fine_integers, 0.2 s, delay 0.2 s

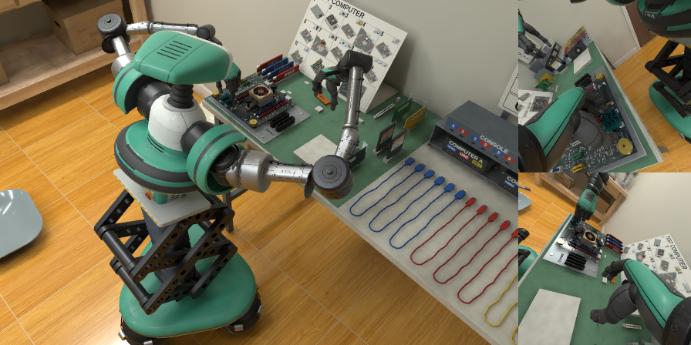R 492 -204 1031, 0 0 -100, 25 97 0, 70, tips 15 4 124, 23 89 125, 7 89 125, -10 41 67, -21 39 60. L 371 148 903, 0 -3 -100, -3 100 -3, 32, tips 15 -13 125, 15 -77 125, 6 -44 74, -10 -40 66, -21 -39 60. Base. Camera -412 -952 1964, 43 51 -74, 76 -65 -1
49247,-20399,103098,3978,31126,-61,6961,1470,436,12420,2350,8893,12494,651,8901,12468,-967,4068,6651,-2100,3941,5986,37102,14807,90334,-451,31392,-416,3216,1458,-1319,12474,1493,-7710,12528,642,-4359,7384,-959,-4023,6586,-2142,-3882,5957,0,0,0

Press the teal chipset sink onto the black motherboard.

49264,-20405,103044,3979,31131,-62,6968,1469,380,12420,2346,8961,12489,647,8983,12464,-970,4065,6590,-2080,3943,6000,37109,14804,90289,-450,31398,-424,1272,1492,-2669,12476,1495,-6202,12533,643,-4375,7340,-965,-4015,6501,-2126,-3873,5964,3,-3,-2
